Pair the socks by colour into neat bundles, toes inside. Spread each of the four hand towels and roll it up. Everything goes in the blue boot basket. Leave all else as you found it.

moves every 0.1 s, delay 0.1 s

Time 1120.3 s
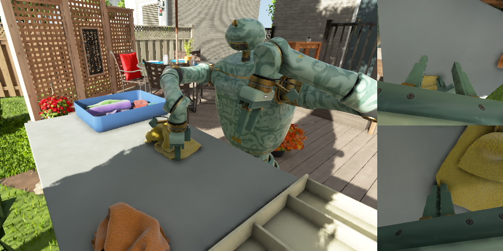C523 R493606421500599512499488599004e484542486 L540566394478598500429484431045e619538376

hold
R500501502
R500501502500500501490
hold
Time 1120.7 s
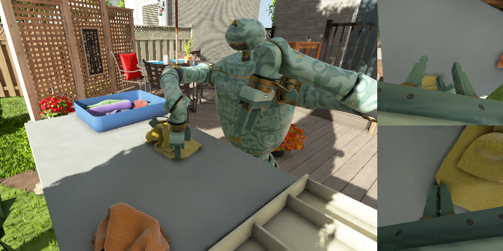C523 R493606421500599512499488599003e484542486 L540566394478598500429484431045e619538376

hold
R499489503498503499500 L499497500502501502500
R497477506495506499500 L498494499505502503500
R496471508493507499500 L498493498506502504500
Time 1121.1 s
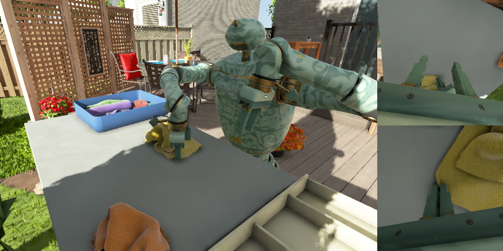C523 R492603422500600509502491600003e480539490 L540566393476597503429485432045e620539377

R497471508493507498500 L498493498506502504500
R497471507493507498500 L498494498506502504500
R497471507494507498500 L497494499506501504500
R496469508494507496500 L496493500507501504500
